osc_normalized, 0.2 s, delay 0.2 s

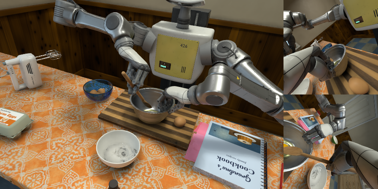R 572 -21 219, 43 1 -90, 12 99 7, 0, tips 17 41 135, 18 53 135, 7 48 68, -11 47 60. L 468 87 110, -7 -27 -96, 25 93 -28, 1, tips 17 -39 134, 25 -56 136, 7 -57 135, -11 -61 131. Camera 1087 225 579, -77 -32 -55, -42 91 6

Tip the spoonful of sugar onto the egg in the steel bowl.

[0.000, 0.000, 0.000, 0.000, 0.000, 0.000, 1.00, 0.000, 0.000, 0.000, 0.000, 0.000, 0.000, 0.000, 0.000, 0.000, 0.000, 0.000, 0.000, 0.000, 0.000, 0.000, 0.000, 0.000, 0.000, 1.00, 0.000, 0.000, 0.000, 0.000, 0.000, 0.000, 0.000, 0.000, 0.000, 0.000, 0.000, 0.000]
